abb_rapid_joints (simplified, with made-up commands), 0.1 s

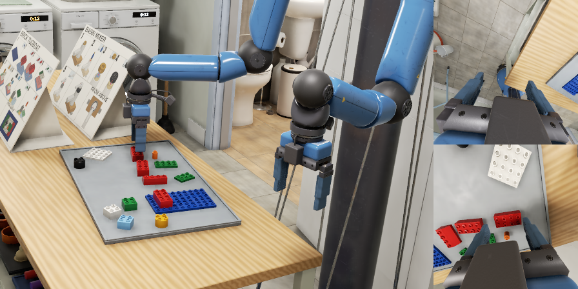R joints 40 3 86 0 -88 -9, 367 -453 60, 1 1 -100, -51 -86 -1, 74. L joints 2 11 101 0 -113 -2, 495 229 207, 0 0 -100, 0 -100 0, 94. Torso joints 845. Base. Camera 1514 974 808, -67 -65 -38, -71 70 7
T_ROB_R: MoveAbsJ [39.8,2.9,85.7,0.5,-88.5,-9.3], v10, fine, tool0;
T_ROB_R: g_MoveTo 73.5;
T_ROB_L: MoveAbsJ [1.9,11.5,101.3,0.0,-112.9,-1.9], v10, fine, tool0;
T_ROB_L: g_MoveTo 94.0;
Set_torso [845.0];
Set_base [0.0,0.0,0.0];

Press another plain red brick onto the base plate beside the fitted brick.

T_ROB_R: MoveAbsJ [40.3,3.5,84.2,0.1,-87.8,-8.0], v60, fine, tool0;
Set_base [0.1,0.1,0.0];
